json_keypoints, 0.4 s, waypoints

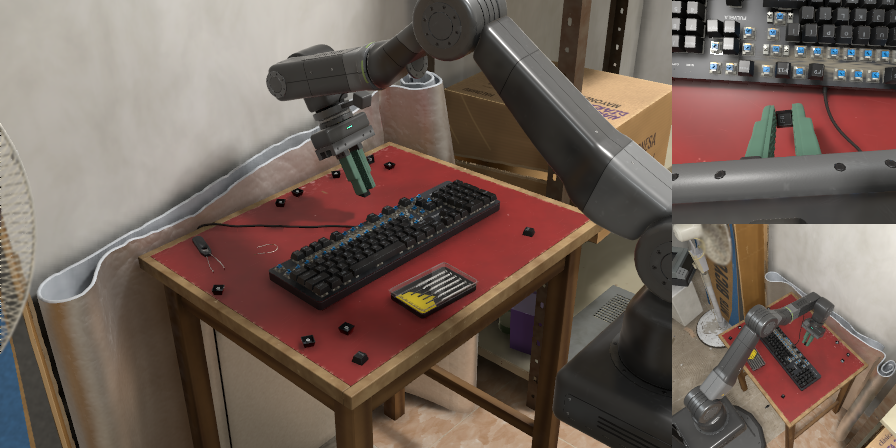R 646 -1 63, -47 -3 -88, -9 100 1, 16. Base. Camera -246 918 710, 63 -60 -49, -71 -71 -5
{"arm": {"points": [702.8, 3.3, 168.6, 647.9, -18.3, 62.6, 644.8, 17.1, 63.0]}, "base": [0.0, 0.0, 0.000]}

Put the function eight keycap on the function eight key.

{"arm": {"points": [671.2, 59.5, 172.2, 635.9, 12.4, 66.3, 615.7, 38.1, 66.6]}, "base": [-0.1, 0.2, 0.000]}
